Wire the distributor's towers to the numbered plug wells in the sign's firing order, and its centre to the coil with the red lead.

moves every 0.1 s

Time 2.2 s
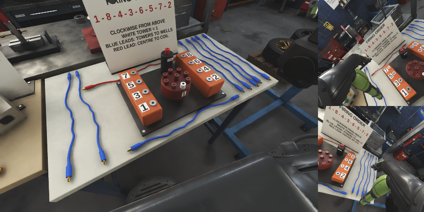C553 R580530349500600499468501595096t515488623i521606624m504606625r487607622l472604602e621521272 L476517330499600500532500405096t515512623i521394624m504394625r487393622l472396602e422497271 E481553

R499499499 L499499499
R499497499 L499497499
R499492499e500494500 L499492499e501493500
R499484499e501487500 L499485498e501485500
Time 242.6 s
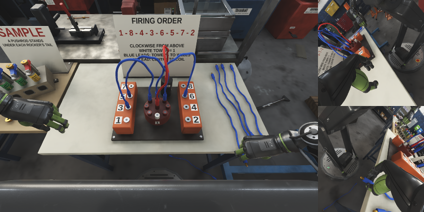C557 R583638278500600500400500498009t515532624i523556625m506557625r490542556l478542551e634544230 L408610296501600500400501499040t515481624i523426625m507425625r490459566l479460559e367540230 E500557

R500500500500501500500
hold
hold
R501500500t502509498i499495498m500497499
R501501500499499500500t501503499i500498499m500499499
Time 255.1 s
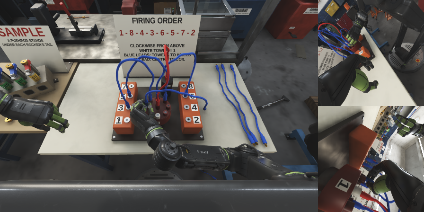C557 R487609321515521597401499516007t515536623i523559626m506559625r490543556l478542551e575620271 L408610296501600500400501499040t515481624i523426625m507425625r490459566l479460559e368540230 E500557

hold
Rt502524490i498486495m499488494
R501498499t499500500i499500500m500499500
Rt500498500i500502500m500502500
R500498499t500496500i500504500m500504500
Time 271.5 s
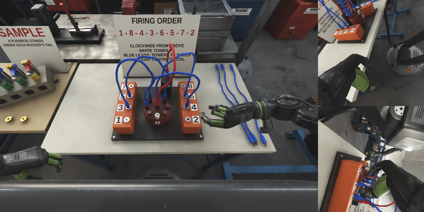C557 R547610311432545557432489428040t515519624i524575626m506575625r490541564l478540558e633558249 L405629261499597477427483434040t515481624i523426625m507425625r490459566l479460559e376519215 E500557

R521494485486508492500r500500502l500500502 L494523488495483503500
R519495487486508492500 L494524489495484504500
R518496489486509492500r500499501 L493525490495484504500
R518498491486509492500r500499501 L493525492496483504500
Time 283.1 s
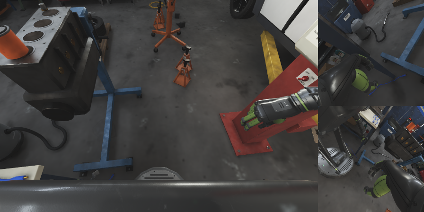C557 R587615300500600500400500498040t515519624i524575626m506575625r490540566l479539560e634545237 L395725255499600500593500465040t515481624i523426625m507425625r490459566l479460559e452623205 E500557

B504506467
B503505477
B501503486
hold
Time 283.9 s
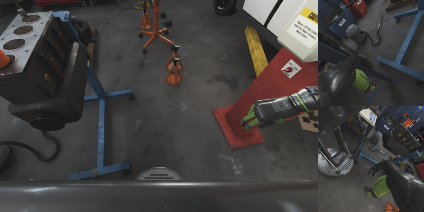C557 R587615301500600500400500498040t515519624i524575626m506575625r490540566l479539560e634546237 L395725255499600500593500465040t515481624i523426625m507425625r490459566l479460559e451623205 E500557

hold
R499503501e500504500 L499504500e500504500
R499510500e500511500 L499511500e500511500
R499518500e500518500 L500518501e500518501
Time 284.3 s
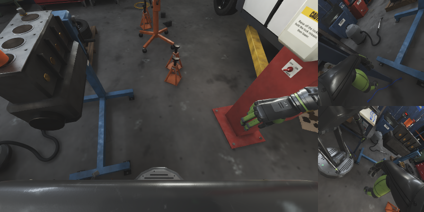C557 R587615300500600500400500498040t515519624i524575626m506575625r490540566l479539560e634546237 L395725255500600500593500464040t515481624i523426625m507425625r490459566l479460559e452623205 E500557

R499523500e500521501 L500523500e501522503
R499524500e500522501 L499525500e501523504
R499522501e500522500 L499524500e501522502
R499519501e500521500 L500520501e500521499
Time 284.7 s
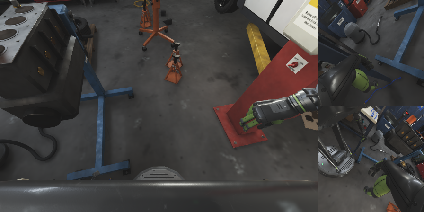C557 R587617301500600500400500498040t515519624i524575626m506575625r490540566l479539560e634546238 L395726255499600500593500465040t515481624i523426625m507425625r490459566l479460559e452623207 E500557

R499515500e500519499 L500515500e500518494
Re500512498 L499507500e500511494
Le500503497
hold
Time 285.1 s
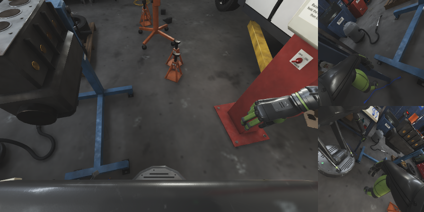C557 R587614301500600500400500498040t515519624i524575626m506575625r490540566l479539560e634545238 L395724255499600500593500465040t515481624i523426625m507425625r490459566l479460559e452623205 E500557

hold
hold
hold
R499502501 L500502501
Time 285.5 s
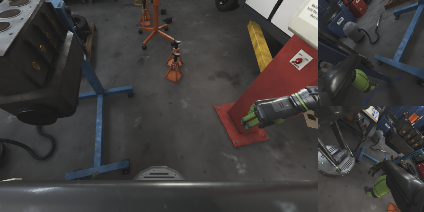C557 R587615300500600500400500498040t515519624i524575626m506575625r490540566l479539560e634546237 L395725255499600500593500464040t515481624i523426625m507425625r490459566l479460559e452623205 E500557

R499505501e500504500 L500505501e500504500
R499508501e500508500 L500508500e500508499
R499510501e500512500 L499511499e500512498
R499513501e500515500 L499514500e500515499
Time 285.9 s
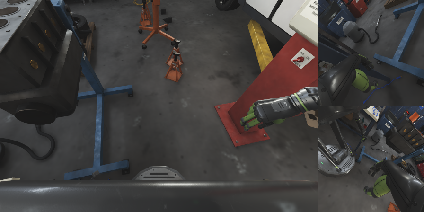C557 R587615301500600500400500498040t515519624i524575626m506575625r490540566l479539560e634546238 L395725255500600500594500465040t515481624i523426625m507425625r490459566l479460559e452623206 E500557

R499517500e500518500 L500518501e500518499
R499520501e500520500 L500520501e500520500
R499523501e500522500 L499523500e501522503
R500525501e500522501 L499526500e501523506
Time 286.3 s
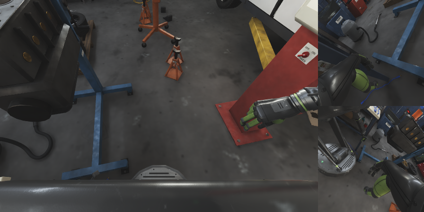C557 R587616301500600500400500498040t515519624i524575626m506575625r490540566l479539560e634546238 L395725255499600500593500464040t515481624i523426625m507425625r490459566l479460559e452623206 E500557

R500522501e500520501 L500523500e501521503
R499520501e500520500 L500521501e501520501
R499519501e500520500 L500520501e500520500
R499519501e500520500 L500520501e500520500
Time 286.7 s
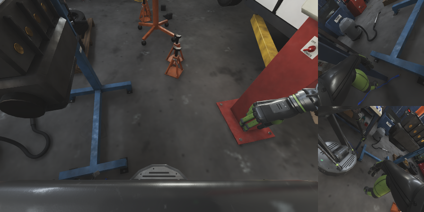C557 R587617301500600500400500498040t515519624i524575626m506575625r490540566l479539560e634546238 L395727255500600500593500465040t515481624i523426625m507425625r490459566l479460559e452623207 E500557

R499520501e500520500 L499520500e500520500
R499519501e500520500 L499519501e500520499
R499519501e500519499 L500519501e500520499
R499520500e500520499 L500521500e501520500
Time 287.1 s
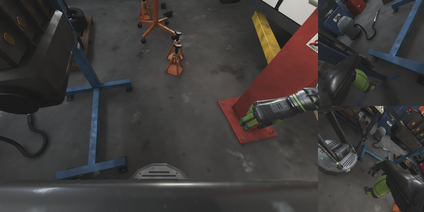C557 R587617301500600500400500498040t515519624i524575626m506575625r490540566l479539560e634546238 L395726255499600500593500464040t515481624i523426625m507425625r490459566l479460559e452623207 E500557

R499519501e500520499 L500520500e500520500
R499518501e500519500 L500519501e500520499
R499520501e500520500 L499520500e500520500
R499521500e500520500 L499521500e500520501
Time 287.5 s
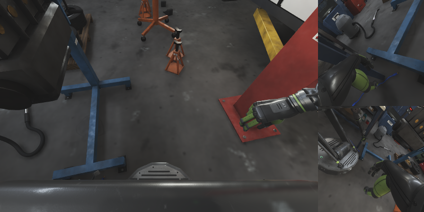C557 R587617301500600500400500498040t515519624i524575626m506575625r490540566l479539560e634546238 L395727255500600500593500465040t515481624i523426625m507425625r490459566l479460559e452623207 E500557

R500519501e500519500 L500520501e500520500
R500518501e500519499 L500519501e501520499
R499518501e500520499 L500519500e501520498
R499520501e500521500 L500521500e500521500
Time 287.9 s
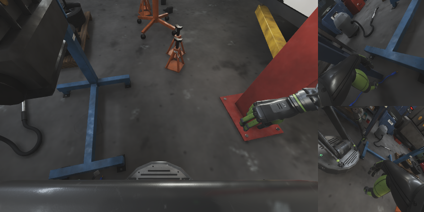C557 R587616301500600500400500498040t515519624i524575626m506575625r490540566l479539560e634546238 L395726255499600500593500465040t515481624i523426625m507425625r490459566l479460559e452623207 E500557

R499521501e500520500 L500521500e500521500
R499521501e500520500 L499521500e500521501
R499520500e500520499 L499520500e500520500
R499519501e500520499 L500520501e500520499
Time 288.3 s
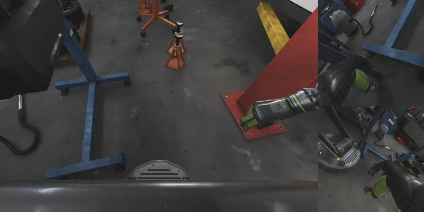C557 R587617301500600500400500498040t515519624i524575626m506575625r490540566l479539560e634546238 L395727255500600500594500465040t515481624i523426625m507425625r490459566l479460559e452624207 E500557

R500520501e500520499 L500521501e500521500
R500519500e500520499 L500520500e500520499
R499519501e500520499 L500520500e501520499
R499520501e500520500 L500520500e501521500
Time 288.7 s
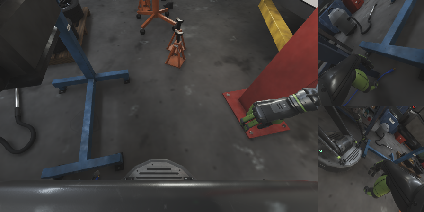C557 R587617301500600500400500498040t515519624i524575626m506575625r490540566l479539560e634546238 L395726255499600500593500464040t515481624i523426625m507425625r490459566l479460559e452623207 E500557

R499520501e500520500 L500520501e500520500
R499520500e500519499 L500520500e500520500
R499519500e500519499 L499520500e500520499
R500521501e500520500 L500521500e500521500
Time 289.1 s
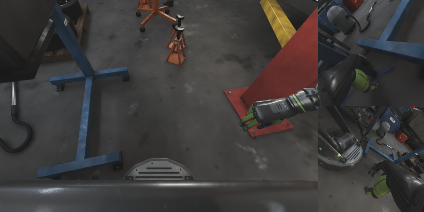C557 R587617301500600500400500498040t515519624i524575626m506575625r490540566l479539560e634546238 L395726255500600500593500465040t515481624i523426625m507425625r490459566l479460559e452623207 E500557

R500521501e500521500 L500521500e500521500
R499519501e500520499 L500520500e500520499
R499519501e500520499 L500520500e500520500
R500519500e500519499 L499519500e500520500
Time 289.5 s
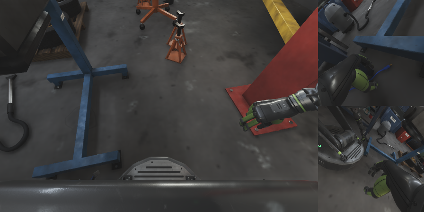C557 R587617301500600500400500498040t515519624i524575626m506575625r490540566l479539560e634546238 L395726255499600500593500464040t515481624i523426625m507425625r490459566l479460559e452623207 E500557

R500518501e500518499 L499519501e500520499
R499516501e500519499 L500518500e500519497
R499514500e500519498 L500515500e500518494
R499511501e500514498 L500511500e500514495
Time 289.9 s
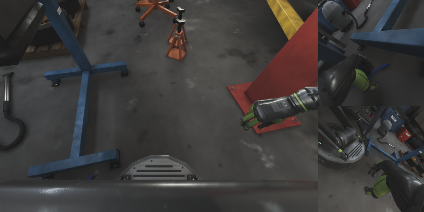C557 R587615301500600500400500498040t515519624i524575626m506575625r490540566l479539560e634546238 L395725255499600500594500465040t515481624i523426625m507425625r490459566l479460559e452623206 E500557

R500508501e500508499 L500508500e500508498
R500504501e500503499 L500504500e500504501
L500502500
hold
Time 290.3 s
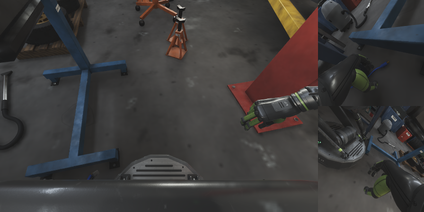C557 R587615301500600500400500498040t515519624i524575626m506575625r490540566l479539560e634546238 L395725255499600500593500464040t515481624i523426625m507425625r490459566l479460559e452623205 E500557

hold
L499502503t500498500i500501500m500501500
L497504505500501500500t500489499i500506499m499506499r500500498l500500499e492502503
L494506509t500495500i500503500m500503500r500500499l500501500e485503504
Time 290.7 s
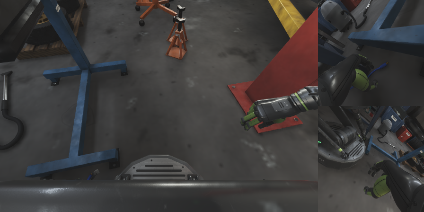C557 R587615301500600500400500498040t515519624i524575626m506575625r490540566l479539560e634546238 L394726257499600500593501464032t515476624i523429625m506428625r490459566l479460559e450623206 E500557

L492509512500502500500t501486497i499508498m499507498r500500497l500500498e481504508
L491511517500502499500t500504501i500498501m500498501r500500501l500500501e479506513
L490512518500503499500l500500501e481506518
L490511517e487506520
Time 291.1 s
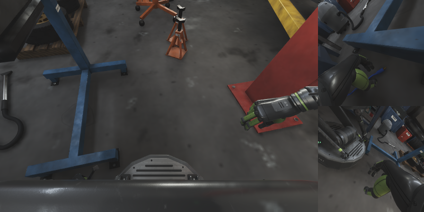C557 R587615301500600500400500498040t515519624i524575626m506575625r490540566l479539560e634546238 L390731264500600500592500460033t515476624i523428626m506428625r490459566l479461559e442625212 E500557

L492510514500502500500m500499500
L494507510
L497504506500501500500
L498502503t500501500
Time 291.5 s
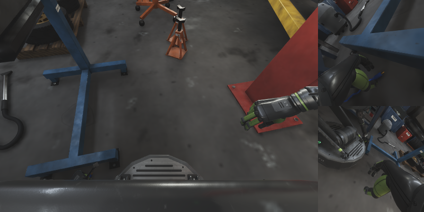C557 R587615301500600500400500498040t515519624i524575626m506575625r490540566l479539560e634546238 L388733268500600500591500459035t515478625i523428626m506428625r490459566l478461560e439627218 E500557

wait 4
L500500500
hold
L500501500
hold
hold
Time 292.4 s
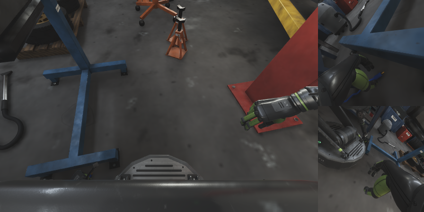C557 R588615301500600500400500498040t515519624i524575626m506575625r490540566l479539560e634546238 L388733268500600500591500459036t515479625i523428626m506428625r490459566l478461560e439627219 E500557

hold
L500501500t500496499i500503499m500501499
L500503500t501489498i500507499m500505499r500500498l500500498
L499505500t500495499i500503499m500502499r500500499l501500500
L499507500t501489498i500506499m500505499r500500498l501500498
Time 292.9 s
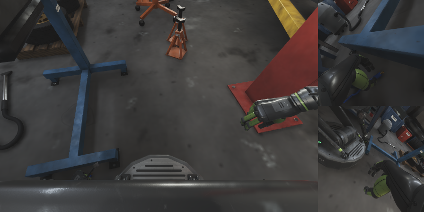C557 R587615301500600500400500498040t515519624i524575626m506575625r490540566l479539560e634546238 L388735268500600500591500459024t516471623i523433625m506431624r490459565l478461559e439628221 E500557

L499508499t499504501i500498500m500500501r500500501l500500501
L500508500500501500500l500500501
L500508500m500498501
L500507500e495501508
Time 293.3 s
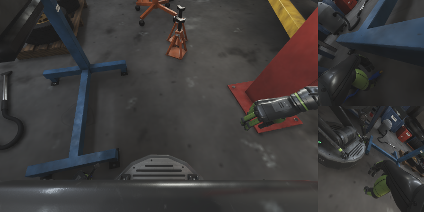C557 R587615301500600500400500498040t515519624i524575626m506575625r490540566l479539560e634546238 L387738268500600500591500458029t515475624i523431625m506431625r490459566l479461560e440629226 E500557

L500506499
hold
hold
L499501500
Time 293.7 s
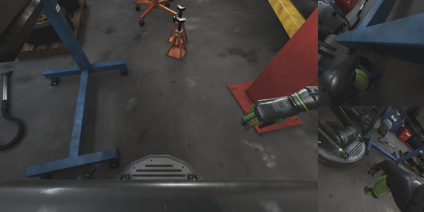C557 R587615301500600500400500498040t515519624i524575626m506575625r490540566l479539560e634546238 L387740268500600500591500458029t515475624i523431625m506431625r490459566l479461560e438629227 E500557

hold
hold
hold
L500503500
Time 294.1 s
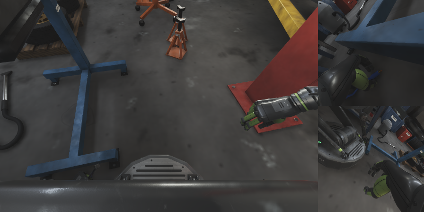C557 R587615301500600500400500498040t515519624i524575626m506575625r490540566l479539560e634546238 L387740268500600500591500458029t515475624i523431625m506431625r490459566l479461560e438629228 E500557

L500506500
L500507500
L501507501
L502507502499500499500
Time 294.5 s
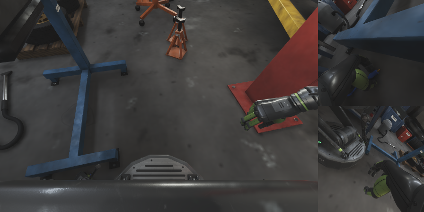C557 R587615301500600500400500498040t515519624i524575626m506575625r490540566l479539560e634546238 L387743268500600500591501458030t514476624i523431625m506431625r490459566l479461560e434629231 E500557

L502507501
L501500498500500500500
L500502500500500500500t502496501i501498501
Lt502497501
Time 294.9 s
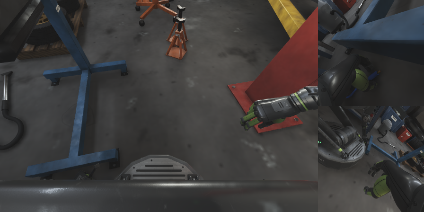C557 R587615301500600500400500498040t515519624i524575626m506575625r490540566l479539560e634546238 L385743269501600500590499457034t513481625i524432625m506431625r490459566l479461560e432629233 E500557

hold
Lt503492500m501498501
Lt503490499i500497501
L505499499i500503501m500503501
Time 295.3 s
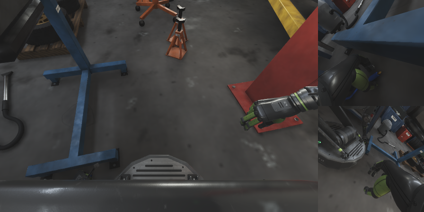C557 R587615301500600500400500498040t515519624i524575626m506575625r490540566l479539560e634546238 L385743269502600500590498457034t514481625i524433625m507431625r490459566l479461560e431629234 E500557

L504491499t502490500m500504501e518501484
L503488499500500503500t500493500i500505500e517500482
L499491499t499496500i500507500m500506500e507499488
Lt500495500i500507500m500506500
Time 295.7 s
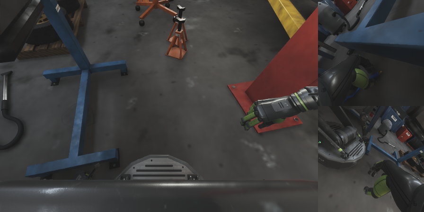C557 R587615301500600500400500498040t515519624i524575626m506575625r490540566l479539560e634546238 L386740268499600500591501458018t515471625i524438626m506437626r490459566l479461560e437629228 E500557

Lt500495500i500506500m500506500
Lt500495500i500507500m500506500
L500500500t500495500i500507500m500506500
Lt500494499i500507499m500506499
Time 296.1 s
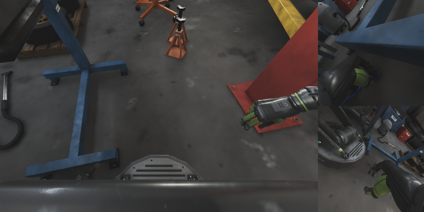C557 R588615301500600500400500498040t515519624i524575626m506575625r490540566l479539560e634546238 L386740268499600500591501458004t515465625i524446626m506445626r490459566l479461560e437629228 E500557

Lt500494500m500506500
Lt500497499m500501499
Lt500494498i499504499m500502499r500500499l500500499
Lm500502498r500500497l500500497
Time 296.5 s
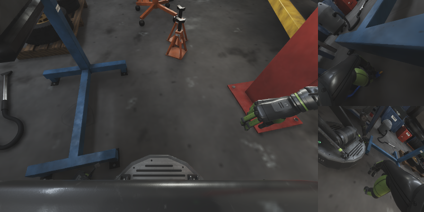C557 R588615301500600500400500498040t515519624i524575626m506575625r490540566l479539560e634546238 L386740268499600500591501458000t515460624i524450625m506448625r490459566l479461559e437629228 E500557

Lt500493498i499504499m500504499
Lt501493498m499504499r500500497
L499503501500500499500t501494498i499504498m499503499r500500497l501499498
L497509502t501495499i499504499m500502499l501499498
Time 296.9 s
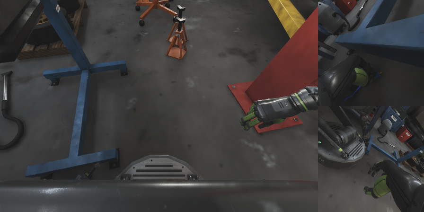C557 R587615301500600500400500498040t515519624i524575626m506575625r490540566l479539560e634546238 L385740269499600500590501457000t513461624i523453625m506451624r490460562l479460556e436629229 E500557

L496511501r500499498
L500501501
L500501500500500500500t502494498
L500502500
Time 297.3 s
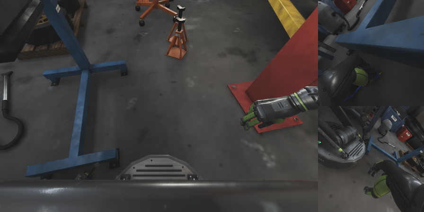C557 R587615301500600500400500498040t515519624i524575626m506575625r490540566l479539560e634546238 L385740269500600500591500458000t513461624i523453625m507450624r490459561l479460555e436629229 E500557

hold
hold
L500500500
hold
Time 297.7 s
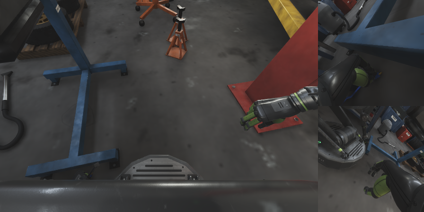C557 R587615301500600500400500498040t515519624i524575626m506575625r490540566l479539560e634546238 L385740269500600500591500458000t513461623i523453625m507450624r490459561l479460555e436629229 E500557

L501499500
L501498500
L500497500
L499499500i499501499
